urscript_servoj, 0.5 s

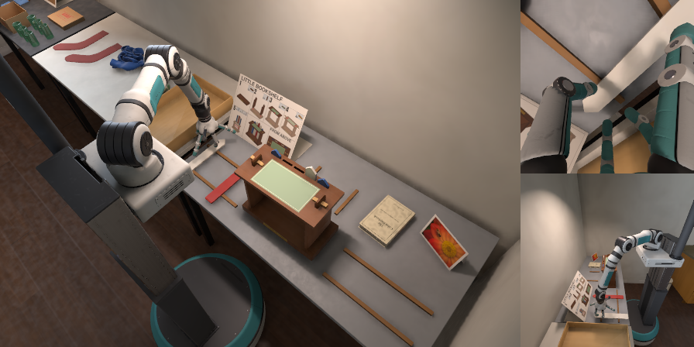R joints -36 84 72 0 24 -42, 515 328 75, 0 0 -100, 21 98 0, 60, tips 0 -38 147, 112 -36 130, 22 31 147, -22 30 146, -112 -36 130. Torso joints 972. Base. Camera -127 -747 1365, 39 46 -79, 67 -73 -9
servoj([-0.6230, 1.4598, 1.2546, -0.0004, 0.4254, -0.7335])
rq_move(159)
set_thumb([0.000, -0.038, 0.147])
set_index([0.112, -0.036, 0.130])
set_middle([0.022, 0.031, 0.147])
set_ring([-0.022, 0.030, 0.146])
set_little([-0.112, -0.036, 0.130])
set_torso([0.972])
set_base([0.000, 0.000, 0.0000])

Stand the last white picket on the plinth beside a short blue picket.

servoj([-0.5742, 1.5199, 1.0740, -0.0124, 0.5438, -0.6608])
rq_move(158)
set_thumb([0.000, -0.039, 0.147])
set_little([-0.113, -0.036, 0.129])
set_base([0.000, 0.000, -0.0001])
